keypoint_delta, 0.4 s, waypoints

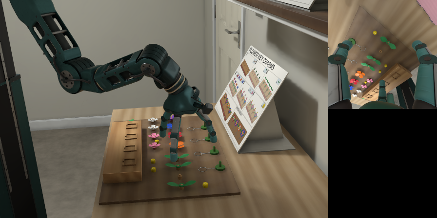R 29 452 923, 0 100 0, -98 0 -19, 148, tips 0 -84 153, 73 42 153, -73 42 153. Base. Camera 592, -2 36 93, 100 5 0

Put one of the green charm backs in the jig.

R497498501501500497501502500t500500500 B523501559
